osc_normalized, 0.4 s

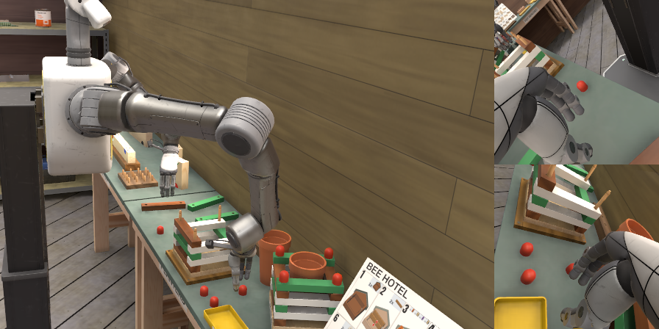R 444 -294 113, 0 0 -100, 42 91 0, 41, tips 14 22 134, 25 79 135, 7 79 135, -11 80 132. L 391 419 106, 0 -1 -100, 25 97 -1, 41, tips 14 -22 134, 25 -79 136, 6 -79 135, -12 -79 131. Camera -37 -1546 926, 34 88 -33, 94 -34 7

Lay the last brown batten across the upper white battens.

[0.000, 0.002, 0.001, 0.000, 0.000, 0.000, 0.21, 0.000, 0.000, 0.000, 0.000, 0.000, 0.000, 0.000, 0.000, 0.000, 0.000, 0.000, 0.000, 0.010, 0.332, -0.264, 0.000, 0.000, 0.255, 0.21, 0.000, 0.000, 0.000, 0.000, 0.000, 0.000, 0.000, 0.000, 0.000, 0.000, 0.000, 0.000]
